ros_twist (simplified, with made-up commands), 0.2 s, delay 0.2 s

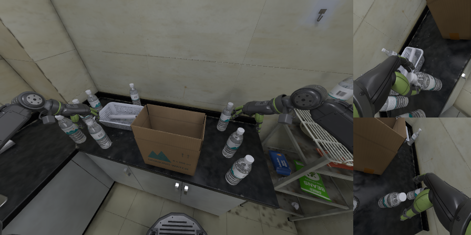R 484 -297 1048, 8 -5 -100, 67 74 2, 96, tips 15 -12 123, 24 106 124, 6 107 126, -10 40 66, -22 39 59. L 514 468 995, 9 6 -99, -74 67 -3, 52, tips 15 -13 125, 24 -80 125, 6 -80 125, -10 -40 66, -21 -39 60. Base. Head 2 44. Camera 105 3 1439, 72 2 -69, 3 -100 0

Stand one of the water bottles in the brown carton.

right_twist: {linear: {x: 0.000, y: 0.000, z: 0.000}, angular: {x: 0.00, y: 0.00, z: 0.00}}
right_gripper: {position: 0.096}
right_thumb: {thumb_x: 0.000, thumb_y: 0.000, thumb_z: 0.000}
right_index: {index_x: 0.000, index_y: 0.000, index_z: 0.000}
right_middle: {middle_x: 0.000, middle_y: 0.000, middle_z: 0.000}
right_ring: {ring_x: 0.000, ring_y: 0.000, ring_z: 0.000}
right_little: {little_x: 0.000, little_y: 0.000, little_z: 0.000}
left_twist: {linear: {x: 0.000, y: 0.000, z: 0.000}, angular: {x: 0.00, y: 0.00, z: 0.00}}
left_gripper: {position: 0.052}
left_thumb: {thumb_x: 0.000, thumb_y: 0.000, thumb_z: 0.000}
left_index: {index_x: 0.000, index_y: 0.000, index_z: 0.000}
left_middle: {middle_x: 0.000, middle_y: 0.000, middle_z: 0.000}
left_ring: {ring_x: 0.000, ring_y: 0.000, ring_z: 0.000}
left_little: {little_x: 0.000, little_y: 0.000, little_z: 0.000}
cmd_vel: {linear: {x: 0.000, y: 0.000}, angular: {z: 0.00}}
head: {pan: 0.00, tilt: 0.00}
